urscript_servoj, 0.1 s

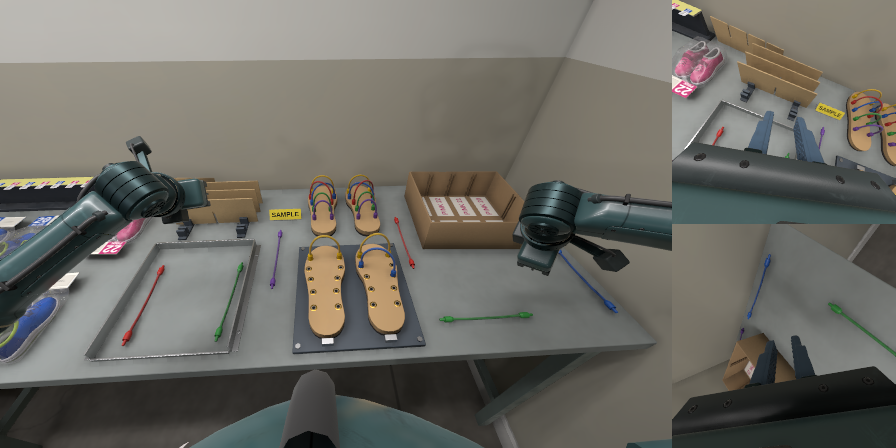R joints 100 72 -115 117 52 -90 5, 434 -442 148, 24 -55 -80, -62 54 -56, 21. L joints 48 47 -44 112 26 -82 -125, 581 268 213, 76 12 -63, 17 -98 2, 30. Torso joints 445. Base. Camera 113 -6 541, 75 -5 -66, -7 -100 0
servoj([1.7515, 1.2502, -2.0054, 2.0366, 0.9079, -1.5769, 0.0871]) # right
rq_move(205) # right
servoj([0.8451, 0.8173, -0.7617, 1.9538, 0.4597, -1.4265, -2.1826]) # left
rq_move(186) # left
set_torso([0.445])
set_base([0.000, 0.000, 0.0000])

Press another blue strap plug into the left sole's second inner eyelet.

servoj([1.7153, 1.2647, -1.9663, 1.8026, 1.0323, -1.6030, 0.1353]) # right
servoj([0.8461, 0.8168, -0.7618, 1.9534, 0.4594, -1.4274, -2.1826]) # left
set_base([0.000, 0.000, -0.0001])
